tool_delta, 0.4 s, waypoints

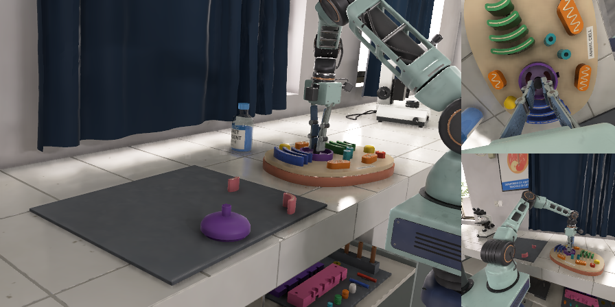R 273 318 1386, 0 100 0, 54 0 -84, 19. Base. Camera 400, 1 25 97, 100 -5 0

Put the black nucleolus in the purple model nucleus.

R500500509500500500490 B500500500
